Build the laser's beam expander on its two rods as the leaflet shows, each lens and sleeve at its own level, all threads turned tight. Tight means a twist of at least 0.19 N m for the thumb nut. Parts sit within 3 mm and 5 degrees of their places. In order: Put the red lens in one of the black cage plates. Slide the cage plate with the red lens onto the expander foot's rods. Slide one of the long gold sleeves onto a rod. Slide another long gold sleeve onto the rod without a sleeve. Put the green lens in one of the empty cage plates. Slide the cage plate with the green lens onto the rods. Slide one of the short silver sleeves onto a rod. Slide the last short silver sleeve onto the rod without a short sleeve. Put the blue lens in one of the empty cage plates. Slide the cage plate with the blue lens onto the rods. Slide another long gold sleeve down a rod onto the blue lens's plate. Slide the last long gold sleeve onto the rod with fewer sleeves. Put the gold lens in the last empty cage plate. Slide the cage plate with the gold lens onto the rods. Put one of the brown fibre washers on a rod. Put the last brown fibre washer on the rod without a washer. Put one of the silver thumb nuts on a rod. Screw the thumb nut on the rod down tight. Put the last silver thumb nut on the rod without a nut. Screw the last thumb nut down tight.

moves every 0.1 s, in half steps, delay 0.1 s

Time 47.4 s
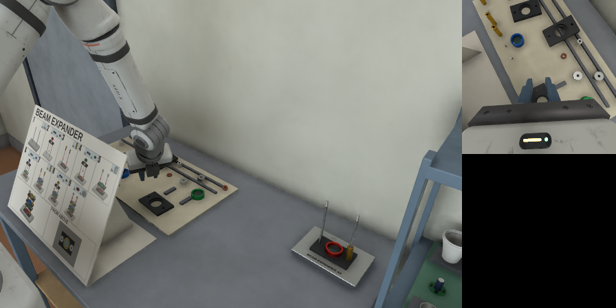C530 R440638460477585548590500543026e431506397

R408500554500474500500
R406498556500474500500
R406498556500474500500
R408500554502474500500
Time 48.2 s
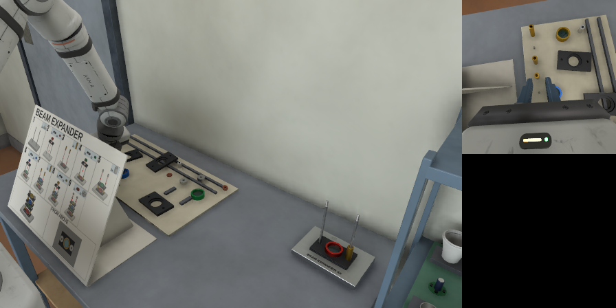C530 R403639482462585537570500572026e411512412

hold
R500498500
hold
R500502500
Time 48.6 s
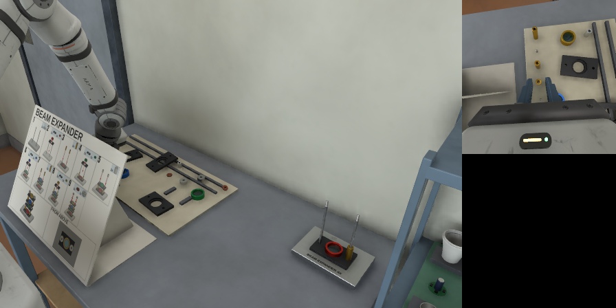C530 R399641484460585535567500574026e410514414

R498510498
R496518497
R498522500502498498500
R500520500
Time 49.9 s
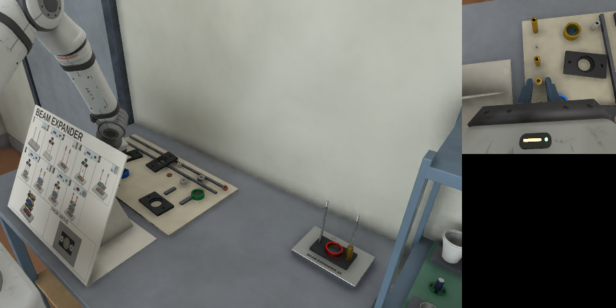C530 R398648484460585536567500575026e411519417

hold
hold
hold
hold
R500474500
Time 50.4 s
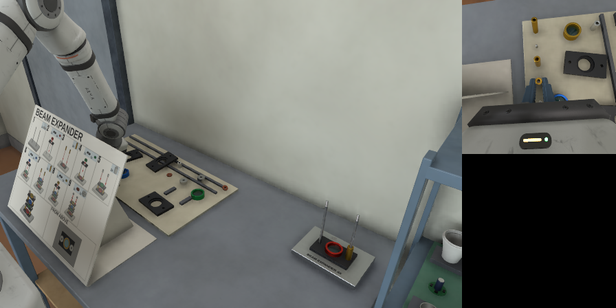C530 R398648484460585536567500575013e411519417

R502448498
R520428489500506500500
R542426478500512500500
R568444464500518500500
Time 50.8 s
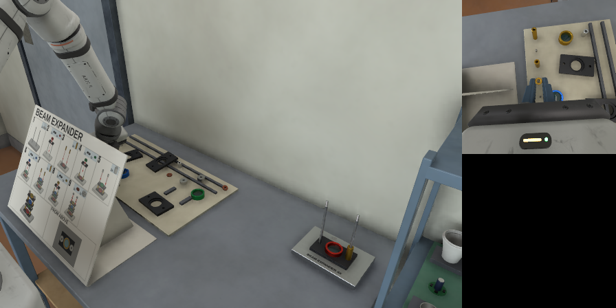C530 R401637483461585537569500573013e411512412

R588468455500522500500
R597482453500524500500
R597486451500524500500
R597484451500524500500
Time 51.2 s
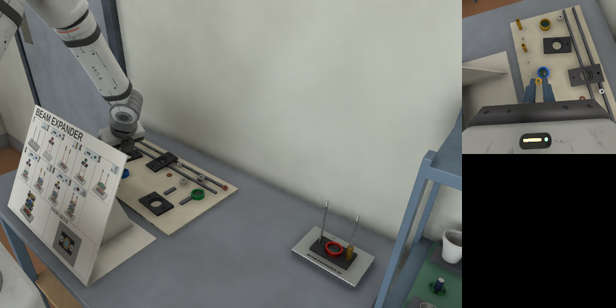C530 R420630474468584543580500561013e418504402

R597484451498524500500
R597484453498526500500
R595486450500526498500
R595484450500526498500
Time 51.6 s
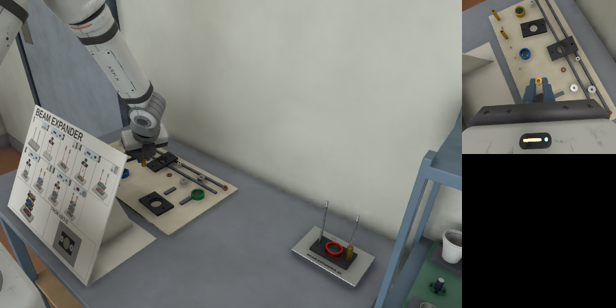C530 R441627463476584548589500545013e427500393

R597484451500524500500
R597484453498524500500
R597484453498524500500
R597484453500526500500
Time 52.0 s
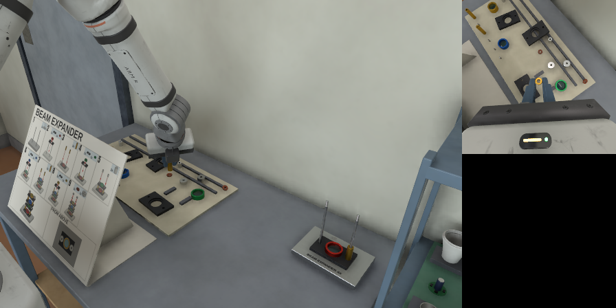C530 R462623453485585551596500528013e434498384

R597484451500526500500
R597484451500526500500
R597484453500524498500
R597484453500524498500
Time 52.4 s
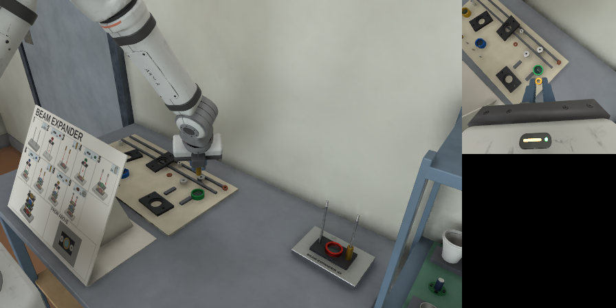C530 R483620442495584553600500509013e441497376

R597484453498526500500
R597484451498526500500
R597484451500524500500
R597484451500524500500
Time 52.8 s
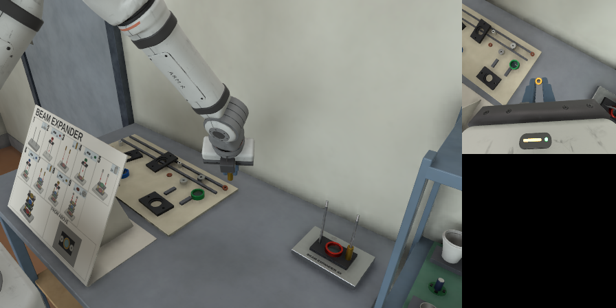C530 R501617433503585553600500493013e446498370

R597486453500526500500
R597486453500526498500
R597484451498526498500
R597484451498526500500
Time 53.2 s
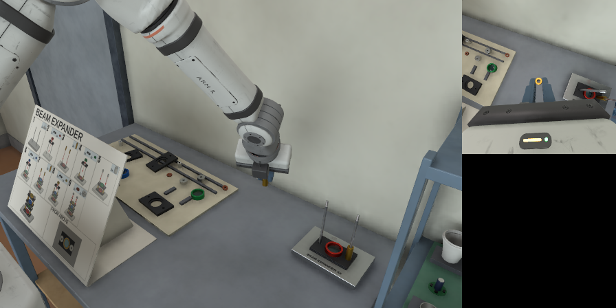C530 R525613421514585551596500473013e453501364

R597484451500524500500
R597484453500524498500
R590484454500524498500
R575488463500520500500
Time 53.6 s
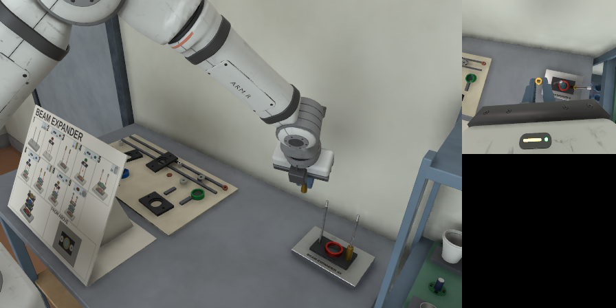C530 R545610411523585548590500456013e460505359

R555490472500514500500
R529496484
hold
R500498500500502498500
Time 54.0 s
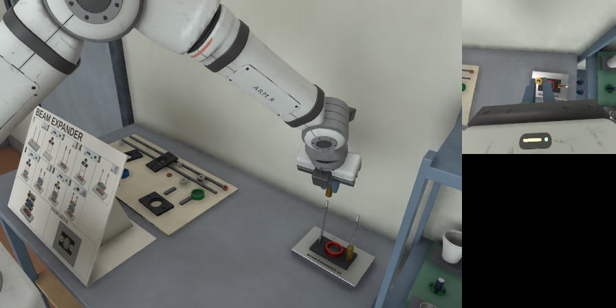C530 R555609406527585546586500449013e464509357

hold
R498498500500500500500
hold
R500500500
hold
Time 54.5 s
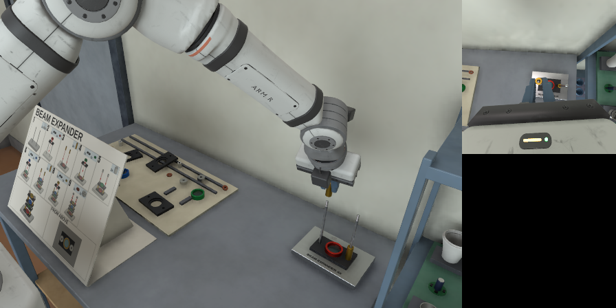C530 R555608406528585546585500448013e464509357

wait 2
R500510500
R498522500
R498524500
R500516498
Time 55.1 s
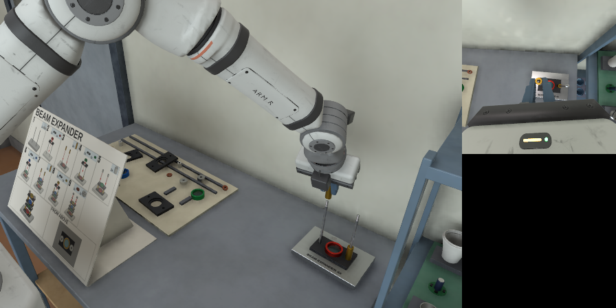C530 R555611406528585546585500448013e465510357

R500508498
hold
hold
hold
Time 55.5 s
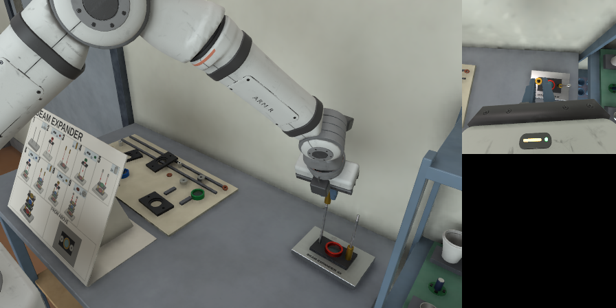C530 R555613406528585546585500448013e466511358

hold
R500506500
R500514500
R500518500
R498518500
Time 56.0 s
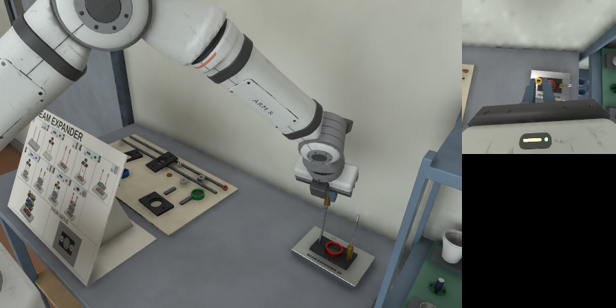C530 R555615406528585546585500448013e466512358

hold
R498508500
hold
hold
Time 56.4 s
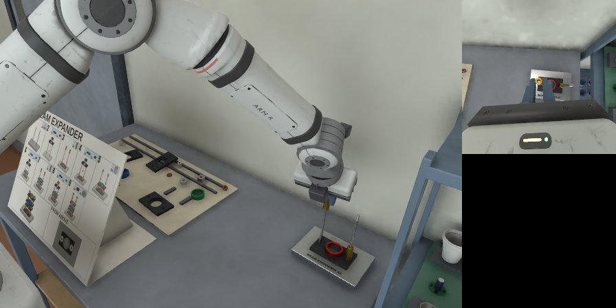C530 R555617406528585546585500448013e467513358

hold
hold
R500520500
R500540500
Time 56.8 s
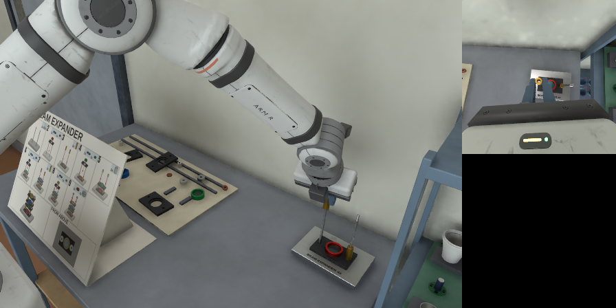C530 R555617406528585546585500448013e467513358

R500554500
R500558500
R498562500
R498562500
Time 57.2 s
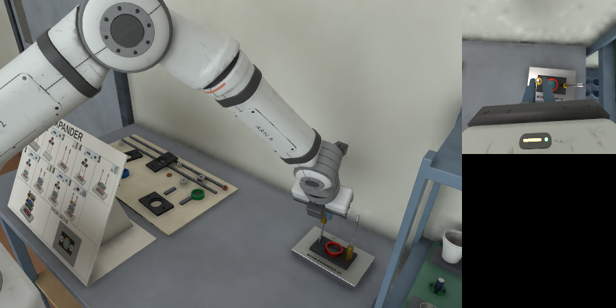C530 R555627406528585546585500448013e471518359

R500560500
R500556500
R498542500
R498526500
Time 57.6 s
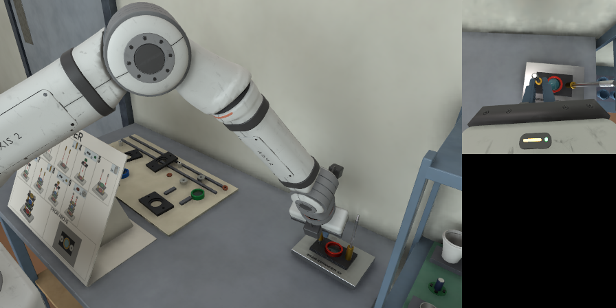C530 R555642406528585545585500448013e475526360

R498510500
hold
hold
R500500500500500502510
hold
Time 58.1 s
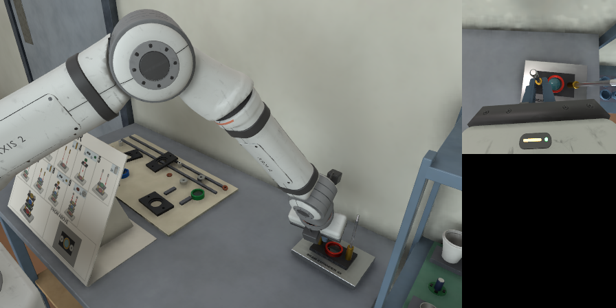C530 R555644406528585546585500448013e477528361

hold
hold
hold
hold
R488488484
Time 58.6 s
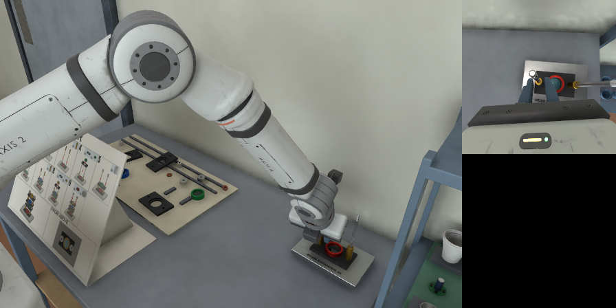C530 R555644406527585545585500448023e477528361

R472476471498502500500
R450472484495512503500
R431480511491520507500
R437492528489522506500
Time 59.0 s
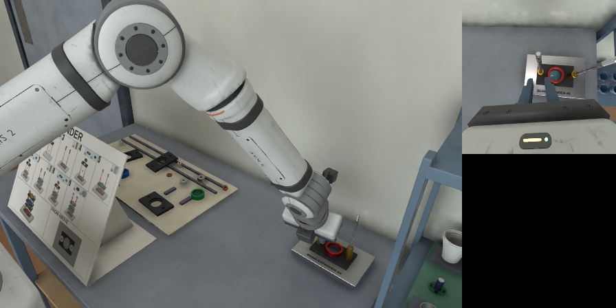C530 R549640402528586543583500445023e473522360

R453500529491518505500
R463502529493516505500
R463502529495516505500
R461502530495516505500
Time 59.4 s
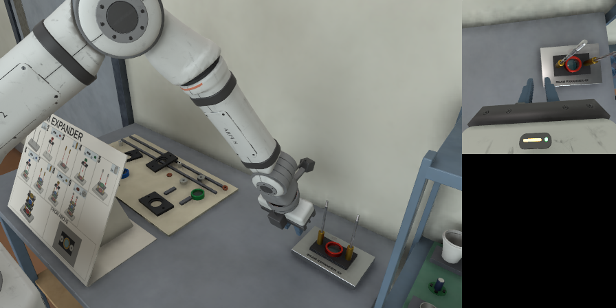C530 R539640407530589534576500435023e466516366

R461504528495516507500
R463502529495516507500
R463502529493516505500
R463502529493516505500
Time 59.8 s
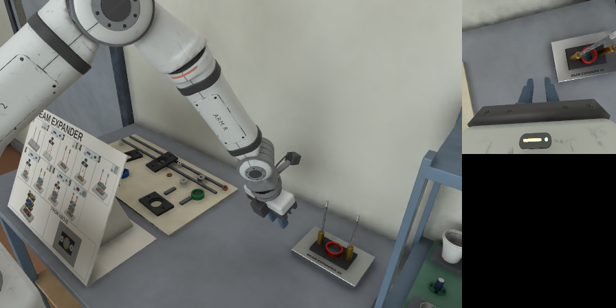C530 R530640414529592527566500425023e462514372

R463502531495518507500
R463502529497518508500
R461502530495518507528
R447504540494522511500
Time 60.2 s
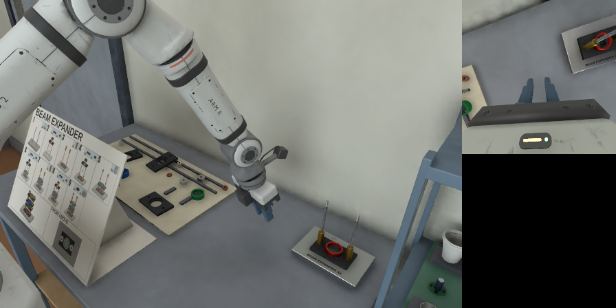C530 R522641421528594519557500418023e458513379

R433506554494528513500
R426506559494532515500
R426506559494534515500
R424506557494534515500
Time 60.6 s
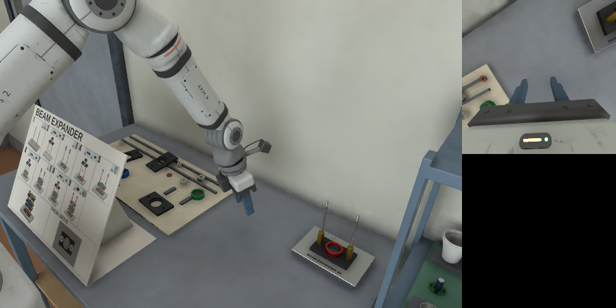C530 R509642431522597510540500408051e452513387

R424506559496532515500
R424506559497532516500
R426506557497532516500
R426506557499532516500
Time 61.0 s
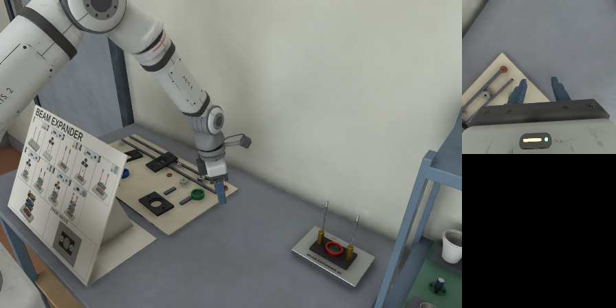C530 R492643444513599502517500401051e445515397

R430506556499530516500
R447516540500522512500
R468524525501514508500
R486516512
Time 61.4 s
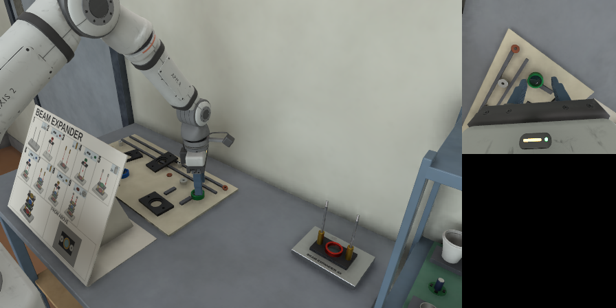C530 R478646455502600499496500400051e440519404

R495504503502502502500
hold
hold
R502510500
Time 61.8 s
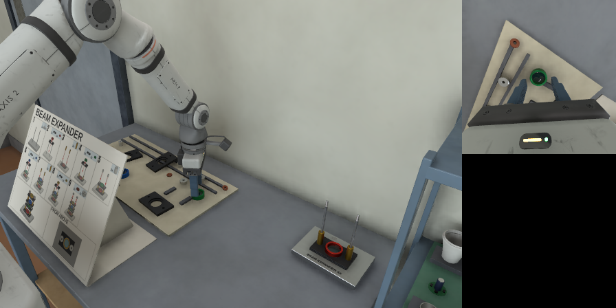C530 R476648456500600500492500400051e440521405

R504520501
R504522501
R500518500
hold
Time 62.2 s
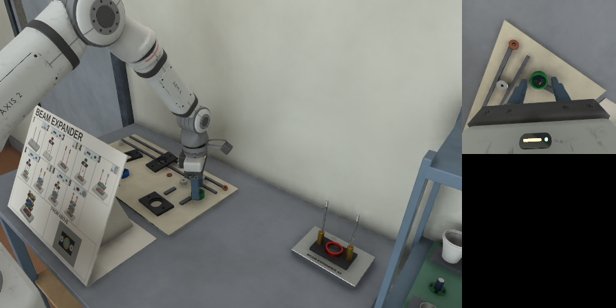C530 R477650457500600500493500400051e441523406

R500502500
hold
R500500500502500498460
R500500500502500498460
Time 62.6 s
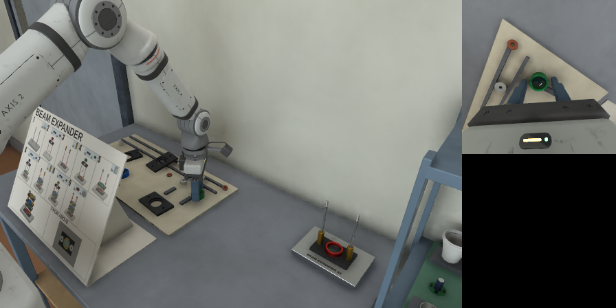C530 R477652457500600500493500400051e442524407

R500498500500500500460
R500498498500500500460
R500500500500500500460
hold
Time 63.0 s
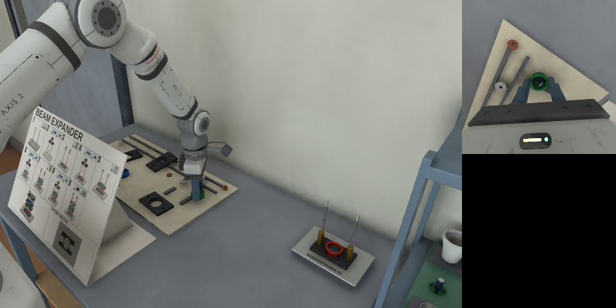C530 R477652457501600501493501400039e442523406

hold
hold
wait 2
R498474500
R495452505500504500500
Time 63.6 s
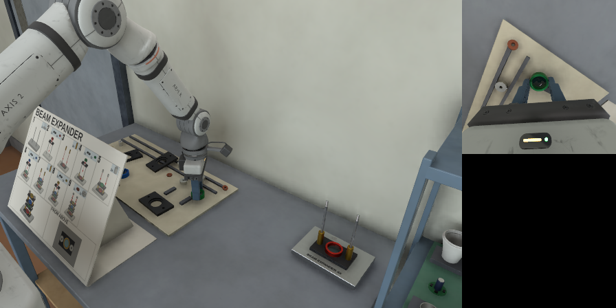C530 R477652457500600501493501400038e442524406

R477452529502514500500
R457468556504526499500
R444486572506534499500
R441494576508536499500
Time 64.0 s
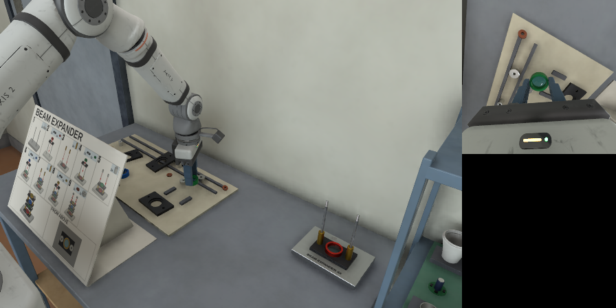C530 R472644463501600503482503402038e437519406

R441498576509538497500
R441498576507538497500
R439498575507536497500
R441498576507536497500
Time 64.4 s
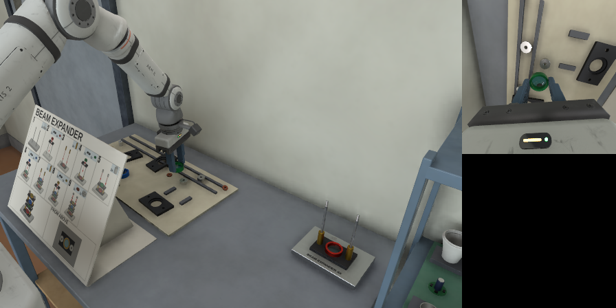C530 R459643479504600507456508410038e428522413

R441498576507536495500
R444500572507536495500
R457510556507528497500
R472520536504518499500
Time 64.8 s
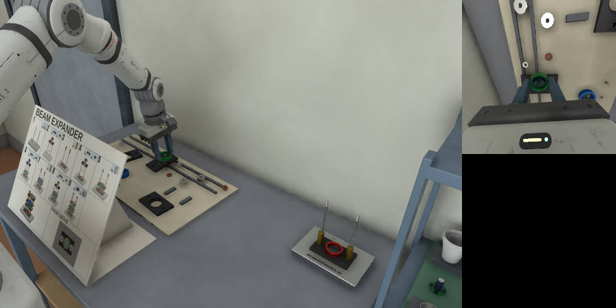C530 R447643495509599510435513426038e419527420

R487516516
hold
hold
hold
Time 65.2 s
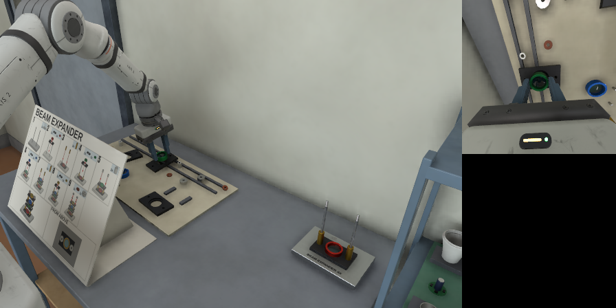C530 R443645500510599511429515431038e417531423

R500500500
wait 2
R498508500
R496516499502500502500
R498520502
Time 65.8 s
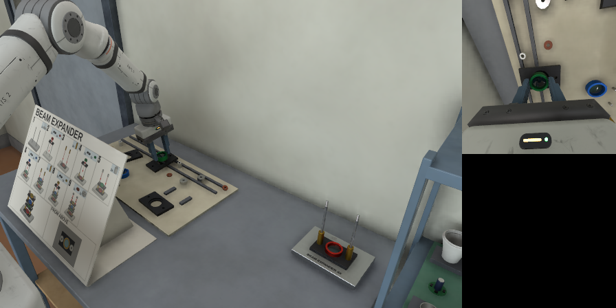C530 R443646500510599511429515431038e417531423

R500516500
R500508500
R500502500
hold
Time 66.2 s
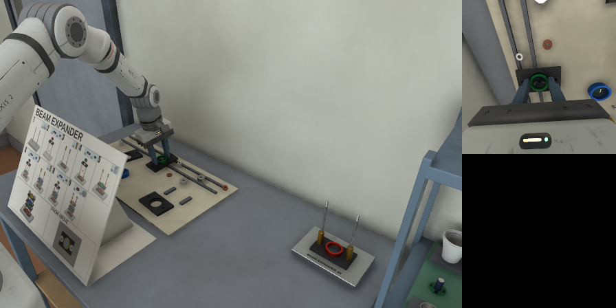C530 R443649500509599512429515431038e417533424

hold
R500502500500500502540
R500502500500500502540
R500502500500500500540
R500500500500500500540
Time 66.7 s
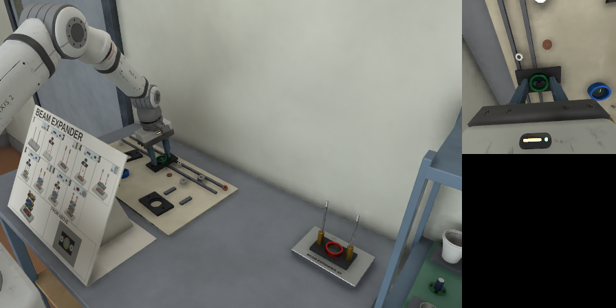C530 R443649500508599511429514431044e418533424

R500498500500500500540
R500498500500500500540
R500500500500500500534
hold
